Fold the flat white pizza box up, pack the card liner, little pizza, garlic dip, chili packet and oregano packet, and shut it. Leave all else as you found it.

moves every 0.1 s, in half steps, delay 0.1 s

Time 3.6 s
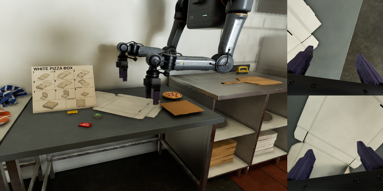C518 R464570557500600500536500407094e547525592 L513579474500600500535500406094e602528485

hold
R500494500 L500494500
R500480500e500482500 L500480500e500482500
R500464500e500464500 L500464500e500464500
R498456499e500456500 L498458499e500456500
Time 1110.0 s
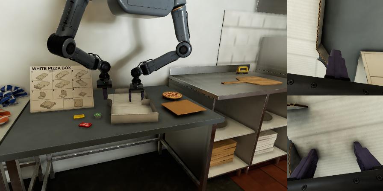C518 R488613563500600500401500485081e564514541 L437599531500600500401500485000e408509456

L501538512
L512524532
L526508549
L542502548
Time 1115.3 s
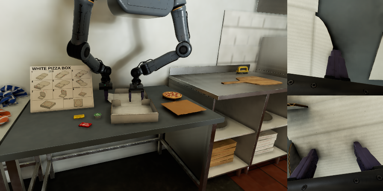C518 R487613563500600500401500485081e564514541 L432610563499600500401499485000e415515487

L549472508
L556482508
L558498509
L556514508
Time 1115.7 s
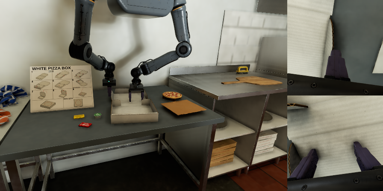C518 R488613563500600500401500485081e564514541 L439604564499600500401499485000e419516486

L546524506
L534530503
L522528501
L512524499
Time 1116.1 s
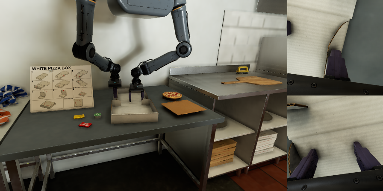C518 R488613563500600500401500485081e564514541 L448607566500600500401500485000e422516490

L507522499
L503518499
L501512498
hold
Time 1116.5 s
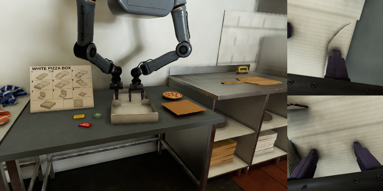C518 R488613563500600500401500485081e564514541 L450611566500600500401500485000e422516492

hold
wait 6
L497500496
L489474495
L477448494
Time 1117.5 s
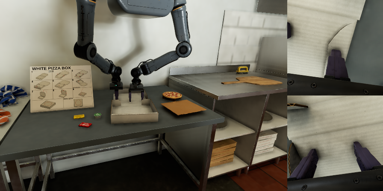C518 R487613563500600500401500485081e564514540 L450611566501600500401501485000e422516492

L460442492
L452450493e495500473
L465472495
L486490498
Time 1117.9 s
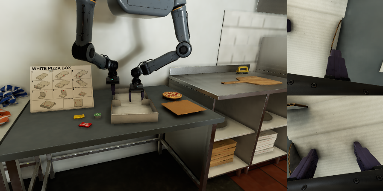C518 R487613563500600500401500485081e564514541 L443600565501600500401501485000e421516485

L499500497
L498500499
hold
hold
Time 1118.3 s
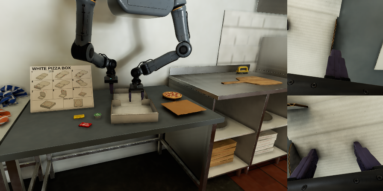C518 R487613563500600500401500485081e564514541 L441599565501600500401500485000e421516484

L498500499
hold
hold
R502478501 L498492499
R502444501 L497486496500498500536
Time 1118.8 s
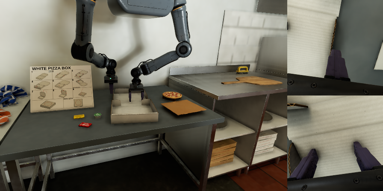C518 R488612563500600500401500485081e564514541 L441599565500600500401500485000e421516484

R500426500 L499486484500486500500
R501428503500498500460 L496492471500472500500
R503452526500486500460 L494496462500466500500
R506480554500472500460 L495496464500466500500
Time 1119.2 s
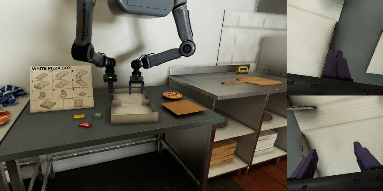C518 R488597564499600500402499482081e569513538 L440596560501600500404501471012e423517479

R506492567500468500500 L495494467500466500500
R506494569501468498500 L495494464499466502500
R506496567501466498466 L495496463499468502500
R506494567500466500500 L496494465500468500500
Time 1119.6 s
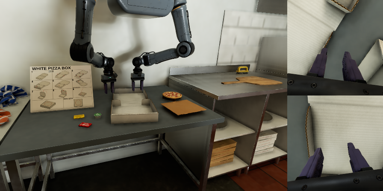C518 R489595578500600500409500459048e566514538 L439594552500600500415500447036e426516469

R507494565500466500500 L495494464500466500500
R505494566500468500500 L495496467500468500500
R506494567500468500500 L496498480500482500500
R506494562500470500500e474506537
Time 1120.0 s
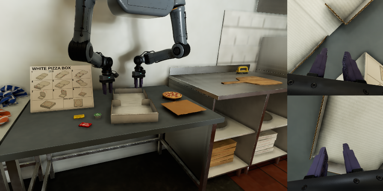C518 R491594593500600500423500437036e559516541 L438593545500600500430500429036e427514460

R504496539500480500500e485504528
L502500501500500500500
hold
hold
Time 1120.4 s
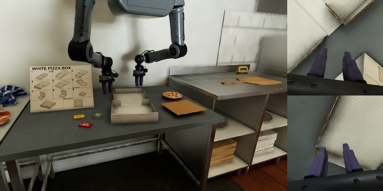C518 R491593600500600499431499428036e555517546 L438593545500600500431500428036e428514459

hold
hold
L500502500
hold
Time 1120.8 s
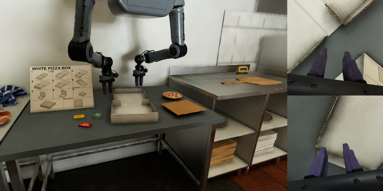C518 R491593600500600500431499428036e555517546 L438593545500600500430500428036e428514459

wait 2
B499499499
B493495495
B484489488
B475483482
